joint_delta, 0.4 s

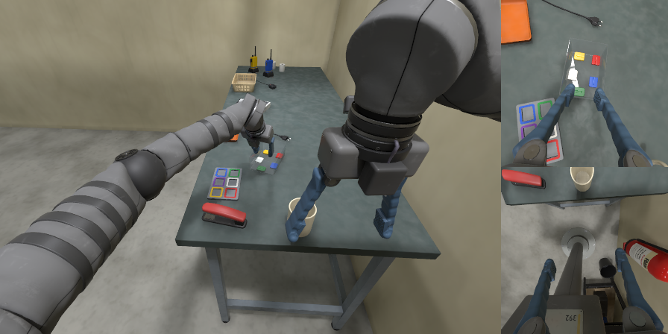R joints 103 32 -68 126 -113 134 -139, 327 -94 313, 0 0 -100, 17 -99 0, 124. L joints 79 8 -73 48 -142 76 2, 810 50 112, 50 -14 -85, -28 -96 0, 42. Camera 105 11 598, 77 10 -63, 13 -99 0

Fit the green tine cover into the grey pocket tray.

L483455512401517448465500
